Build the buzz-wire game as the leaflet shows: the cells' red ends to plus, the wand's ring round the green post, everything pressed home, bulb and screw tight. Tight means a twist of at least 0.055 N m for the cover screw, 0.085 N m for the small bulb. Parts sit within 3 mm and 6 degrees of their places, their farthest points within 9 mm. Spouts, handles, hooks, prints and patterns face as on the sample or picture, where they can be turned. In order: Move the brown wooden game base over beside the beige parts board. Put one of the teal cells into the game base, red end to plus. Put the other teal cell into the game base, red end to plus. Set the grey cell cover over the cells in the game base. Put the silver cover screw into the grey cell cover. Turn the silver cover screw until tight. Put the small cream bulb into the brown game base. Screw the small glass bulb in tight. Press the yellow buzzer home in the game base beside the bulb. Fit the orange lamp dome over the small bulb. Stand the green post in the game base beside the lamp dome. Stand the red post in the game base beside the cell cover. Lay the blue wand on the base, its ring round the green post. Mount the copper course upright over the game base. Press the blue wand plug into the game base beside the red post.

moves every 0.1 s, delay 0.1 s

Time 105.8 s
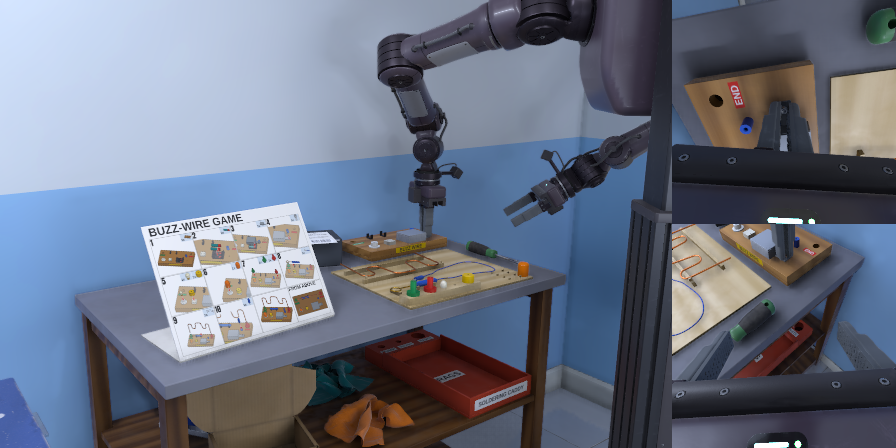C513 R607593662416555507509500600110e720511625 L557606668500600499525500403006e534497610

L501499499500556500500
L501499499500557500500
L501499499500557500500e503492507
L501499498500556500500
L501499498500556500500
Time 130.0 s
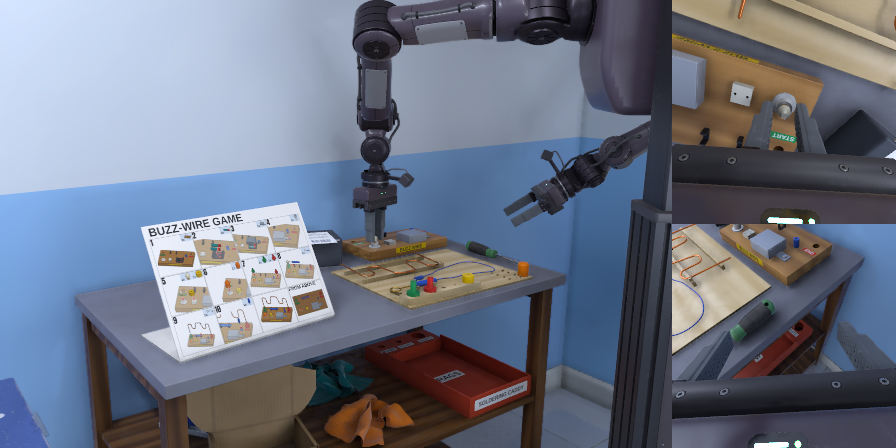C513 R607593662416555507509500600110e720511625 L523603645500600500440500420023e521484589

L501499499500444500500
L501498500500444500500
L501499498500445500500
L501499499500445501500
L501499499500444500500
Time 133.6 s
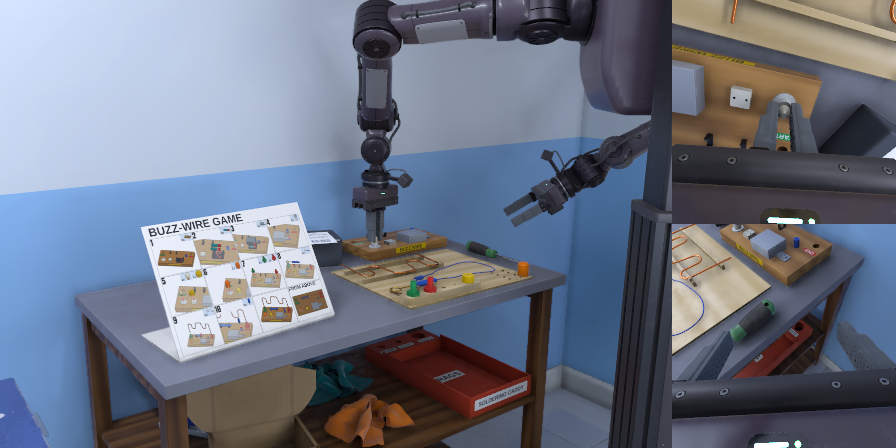C513 R607593662416554507509500600110e719511625 L523603645500600499419499441012e521484589

L501500499501555500500
L501500499501555500500
L501500499500556500500
L501500499500556500500e501498507
L501500499500556500500
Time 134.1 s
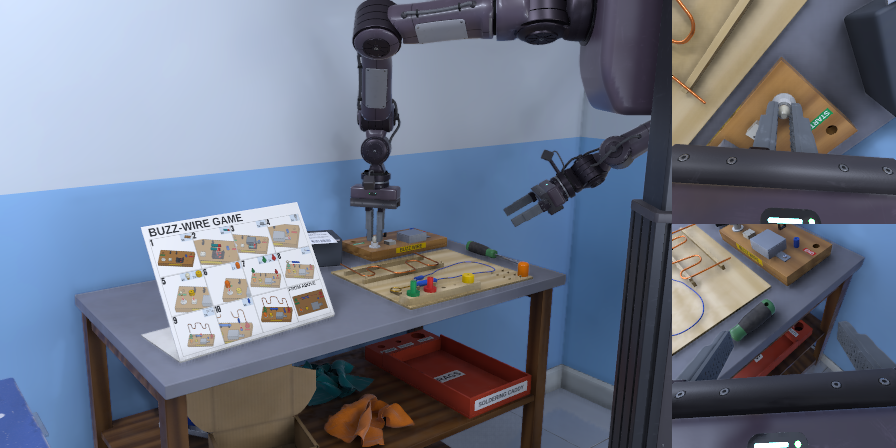C513 R607593662416555507509500600110e719511625 L523603645500600500409500541012e521483589

L501500500500556500500
L501500499500553500500
L501500499500544500500
L501499499500532500510
L501499499500517500500
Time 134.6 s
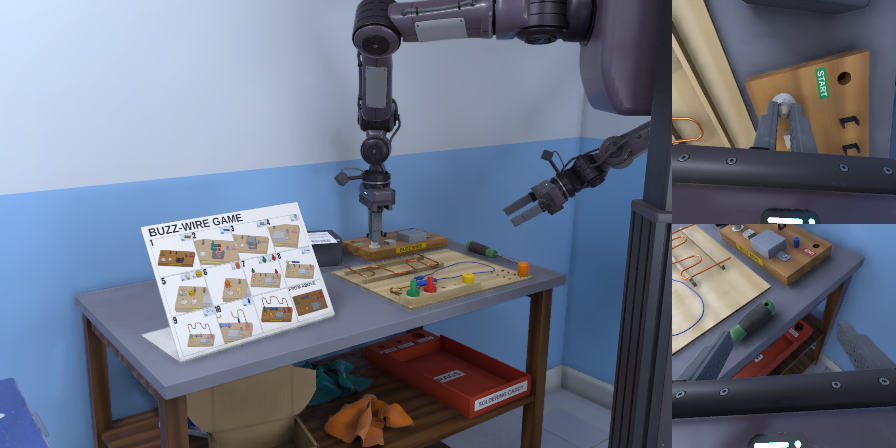C513 R607593662416555507509500600110e720511625 L523603645500600500479500598012e521482590

hold
hold
L500499499500498500500
L500499499500487500500
L501499499500474500500
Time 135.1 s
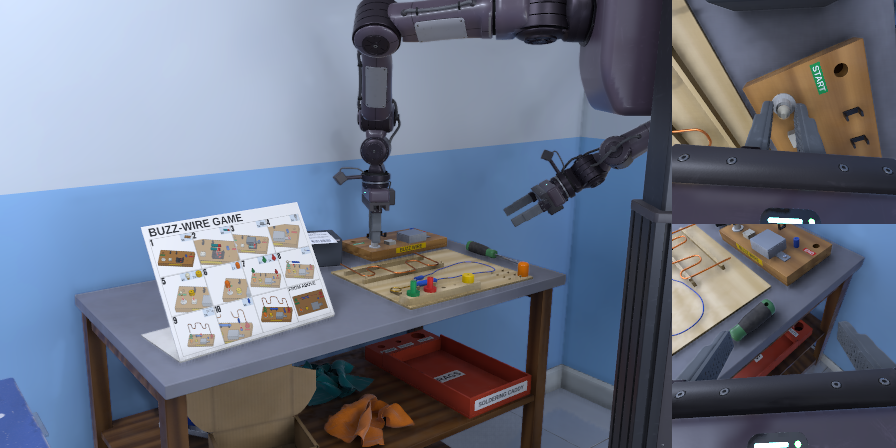C513 R607593662416555507509500600110e720511625 L523603645500600500485500599022e521482590

L501499499500460500500
L501499500500450500500
L500499499500446500500
L500499499500445500500
L500499498500445500500
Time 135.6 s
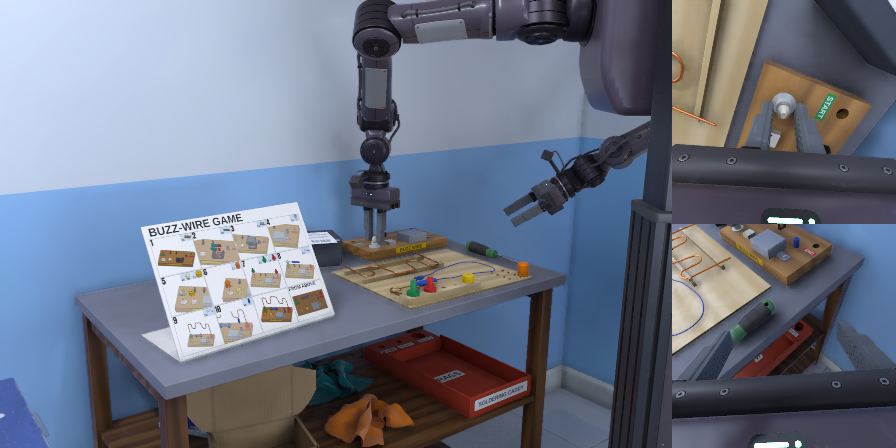C513 R607593662416555507509500600110e720511625 L523603645500600500416500554022e521483589

L501499499500445500500e501500504
L501498499500445501500
L501498500500445501500
L501499499500445500500
L501499499500445500500
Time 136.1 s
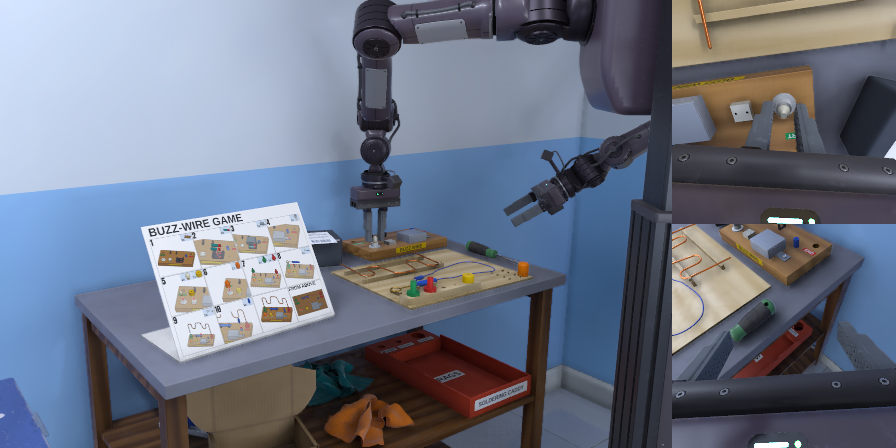C513 R607593662416555507509500600110e720511625 L523603645500600500411500454022e521483589

L501499499500445500500
L501499499500445500500
L501499499500445501500
L501499499500446501500
L501499499500445500500
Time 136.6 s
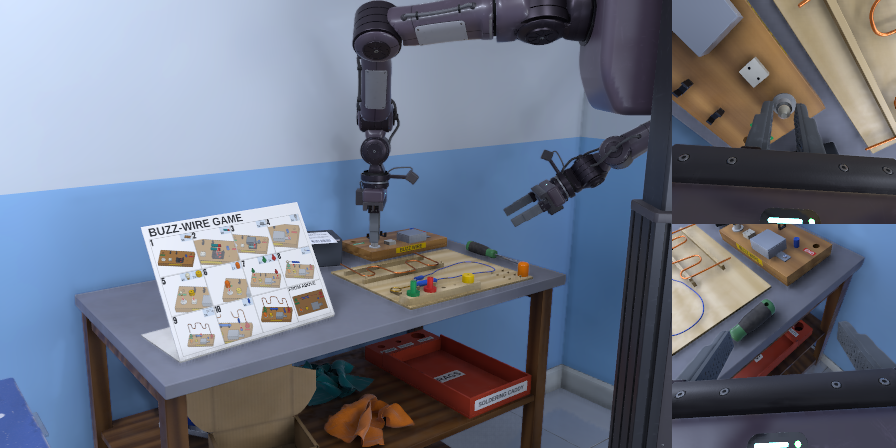C513 R607593662416555507509500600110e720511625 L523603645500600500496500400022e521484588

L500499499500445500500e501500504
L501499499500445500500
L501498500500445500500
L501499498500445500500
L501499499500446501500
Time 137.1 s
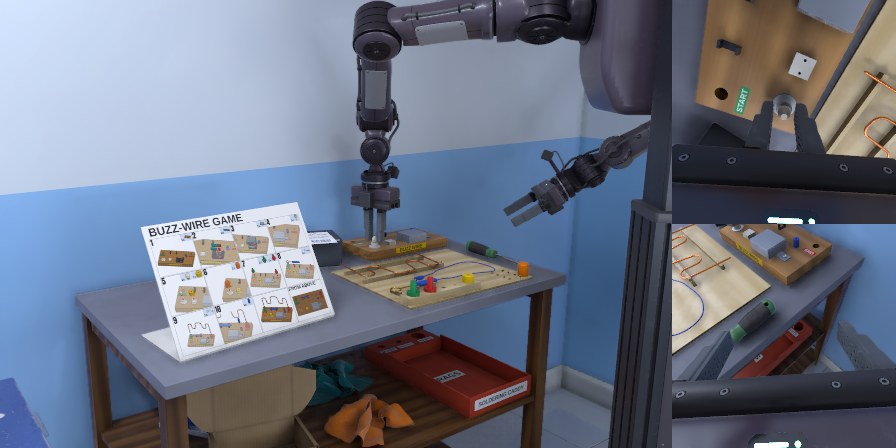C513 R607593662416555507509500600110e719511625 L523603645500600500584500446022e521485588

L501499499500445500500
L500499500500445500500
L500499499500445500500
L501499499500447500500
L501499499500457501500
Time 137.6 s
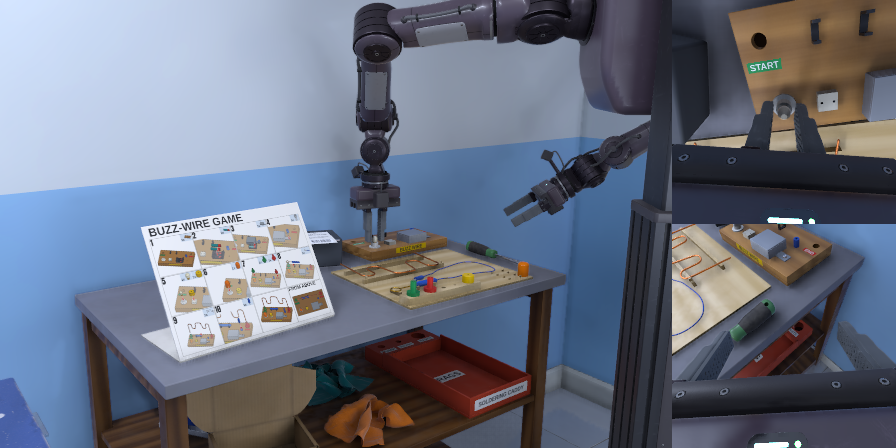C513 R607593662416555507509500600110e719511625 L523603645500600500589500545022e521485588

L501499499500469501488
L501499499500483500500
hold
hold
hold
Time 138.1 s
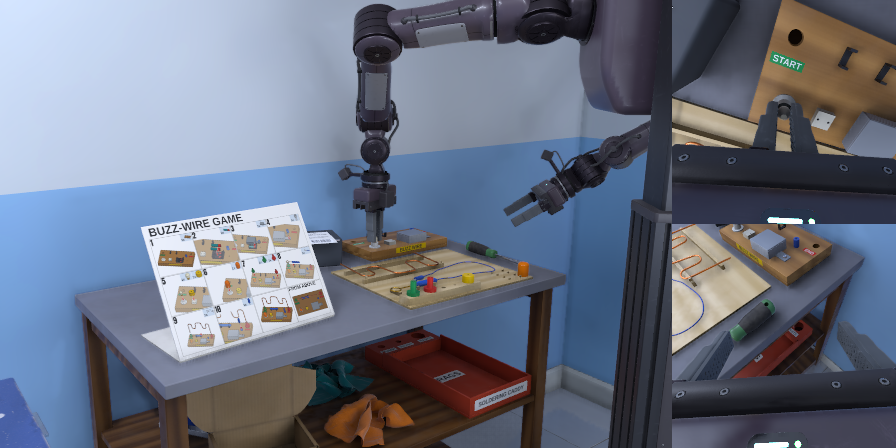C513 R607593662416555507509500600110e719511625 L523604645500600500565500576012e521486587

hold
L501498499501500500497
hold
hold
L501499499500513500500
L501499499500527500500
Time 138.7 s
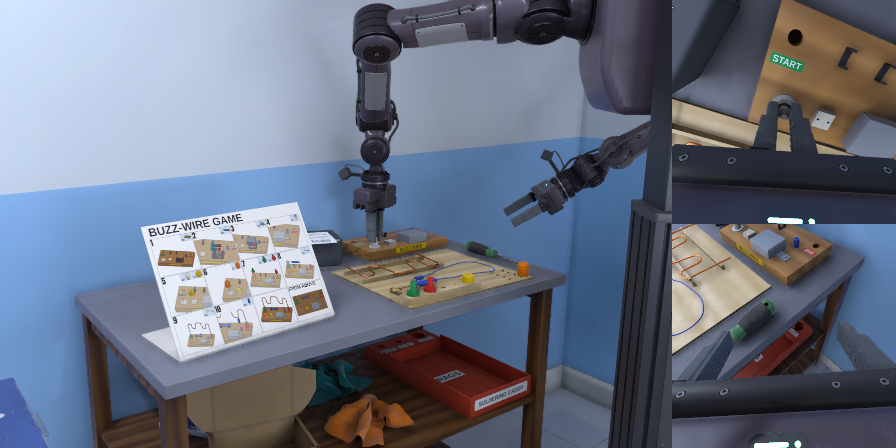C513 R607593662416555507509500600110e719511625 L523604645500600500567500574012e520486587

L501499499500540500500
L501499499500549500500
L501499499500553500500
L501499499500554500500
L501499499500555500500
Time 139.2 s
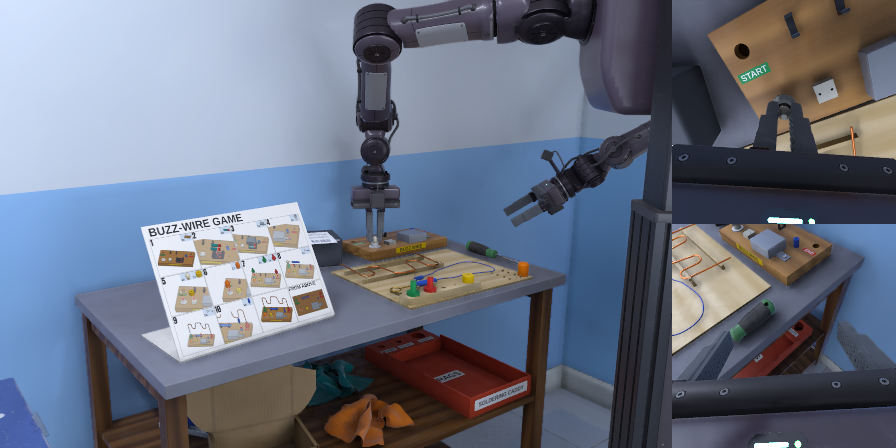C513 R607593662416555507509500600110e719511625 L523604645500600500600500499012e521486587

L501499499500555500500
L501499499500554500500
L500499499500554500500
L500499499500555500500
L500499499501554500500e501498505
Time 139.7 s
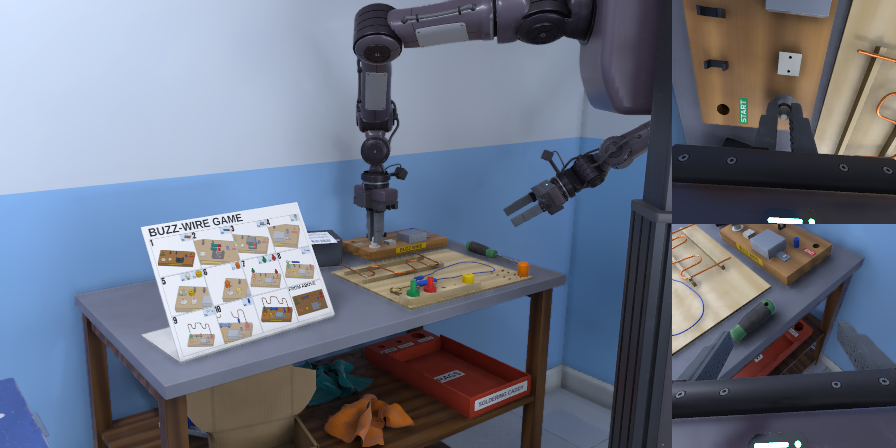C513 R607593662416555507509500600110e719511625 L523604645500600500550499414012e521486588

L500499499501554500500
L500499499500555500500
L500499499500555500500
L500499499500554500500
L501499499500554500500
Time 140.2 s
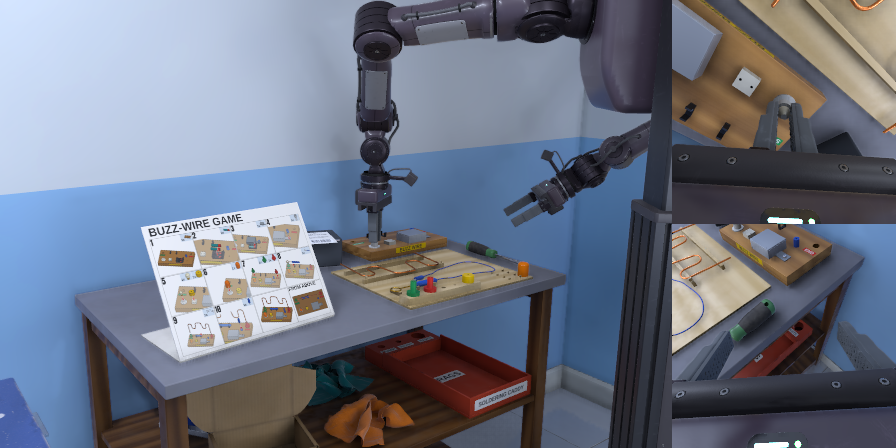C513 R607594662416555507509500600110e719511624 L523604645501600500452500412012e521485588

L501499499500555500506
L501499499500555500500
L501499499501555500500
L501499499501555500500
L501499499500555500500
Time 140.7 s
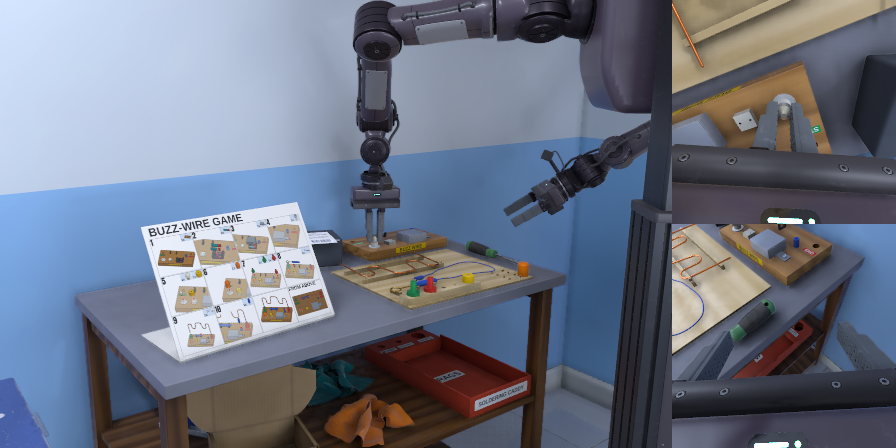C513 R607593662416555507509500600110e719511624 L523604645500600500400500496012e521484589

L501499499500555500500
L501499499500553500500
L501499499500543500500e501498506
L501499499500533500500
L501499500500524500500
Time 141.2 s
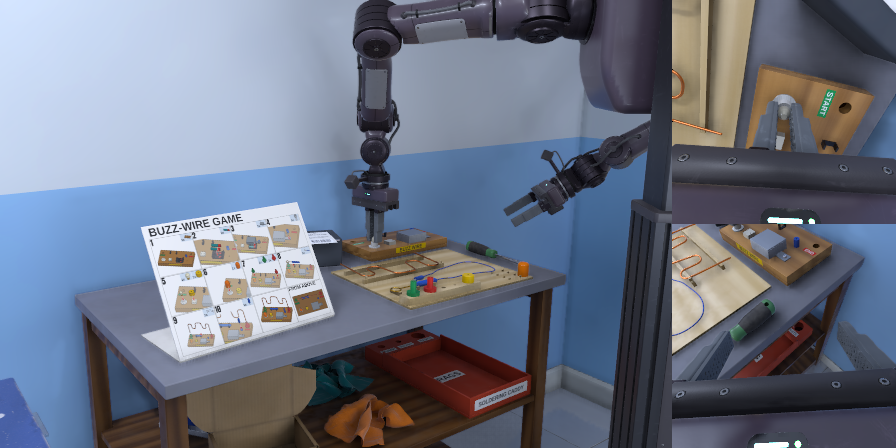C513 R607594662416555507509500600110e719511624 L523604645500600500435500576012e521484589

L501499499500518500500
L501499499500510500500
hold
L500499499500501500500
hold
hold
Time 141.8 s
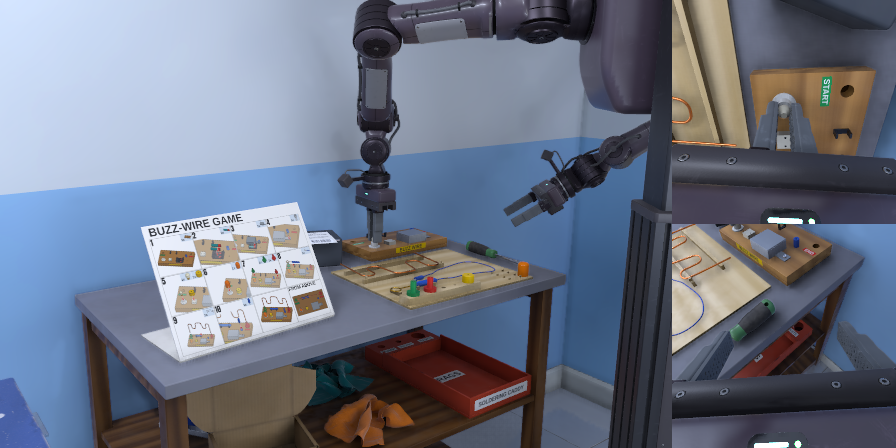C513 R607593662416555507509500600110e719511625 L523604645500600500454500589012e521483590

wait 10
L499499499500500500510
L499499499500500500509
hold
hold
hold
hold
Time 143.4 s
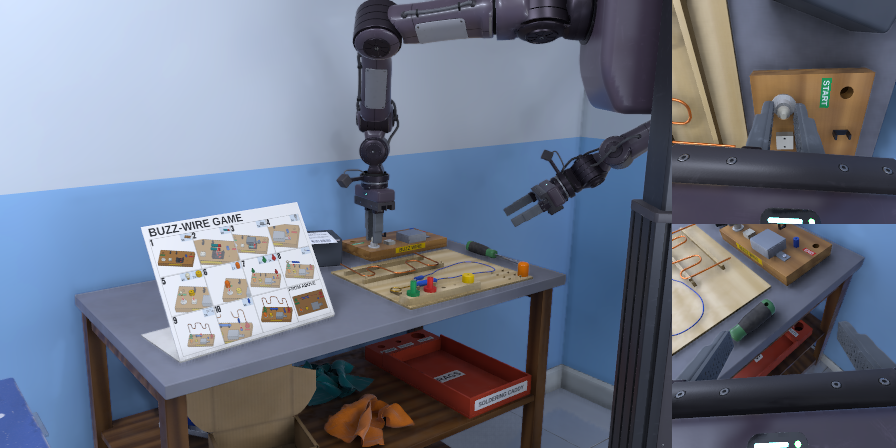C513 R607593662416555507509500600110e719511625 L523604645500600500453500588021e521483590

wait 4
L502499499
hold
hold
hold
L501498499500500500488
hold
L501499499
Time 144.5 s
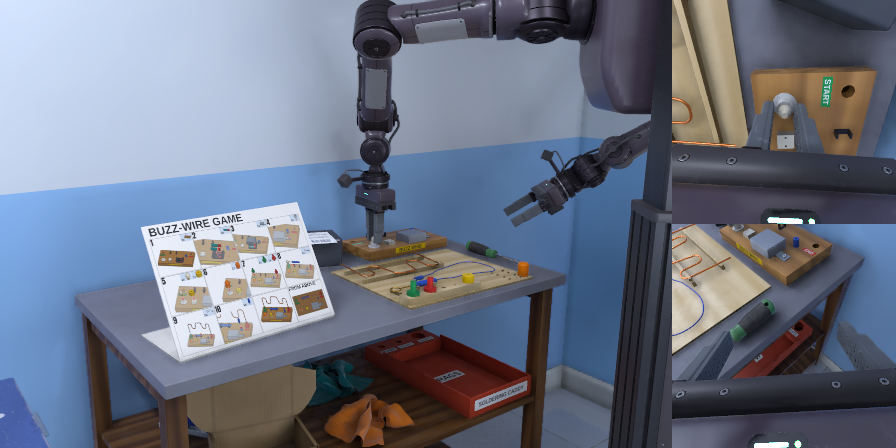C513 R607593662416555507509500600110e719511625 L523604645500600500453501589021e521483590

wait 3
L501499499500500500497
L501499499500500500497
L501499499500503500497
L501499499500507500497
L501500499501511500497
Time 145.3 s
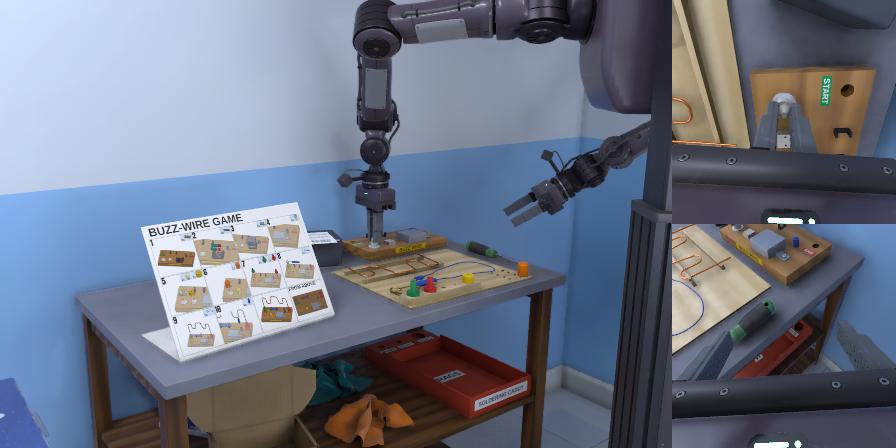C513 R607593662416555507509500600110e719511625 L523604645500600500455501589011e521483590

L501500499501514500500
L501500499500514500500
L501500499500512500500
L500500499500509500500
hold
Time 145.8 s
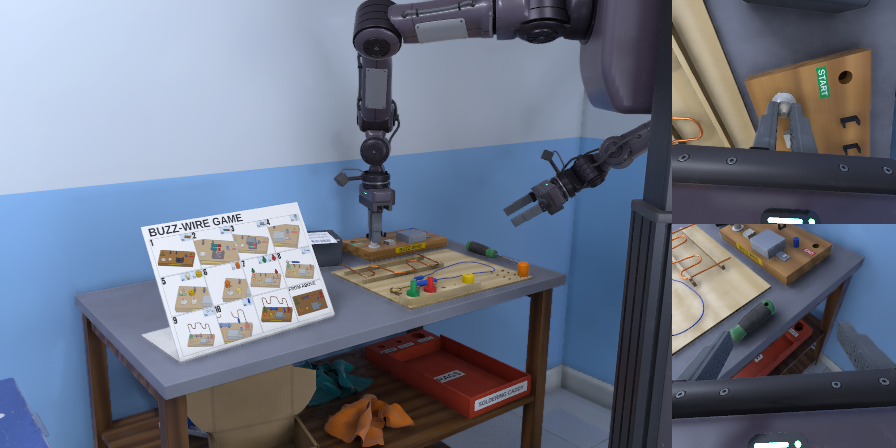C513 R607593662416555507509500600110e719511625 L523604645500600500475500597012e521483589

hold
L500500499500501501510
L500500499500501501509
hold
hold
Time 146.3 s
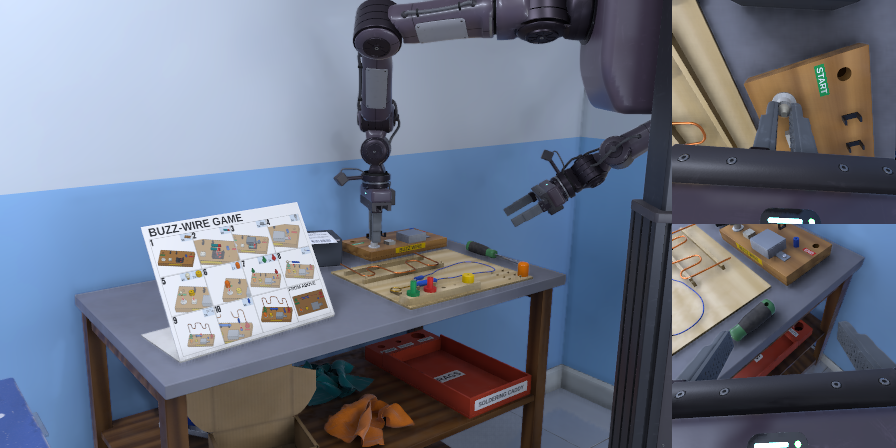C513 R607593662416554507509500600110e719511624 L523604645500600500479500598011e521483589

hold
L501499499500500500500
hold
hold
hold
hold
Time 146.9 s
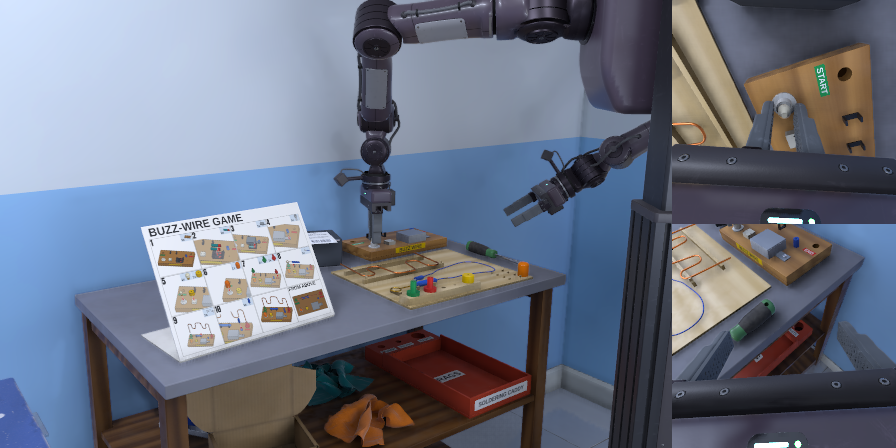C513 R607593662416554507509500600110e719511624 L523604645500600500479500598020e521483590

L500491499
L502482497500500500516
L509473489500501500500
L516468478500502500500
L526473464500503500500
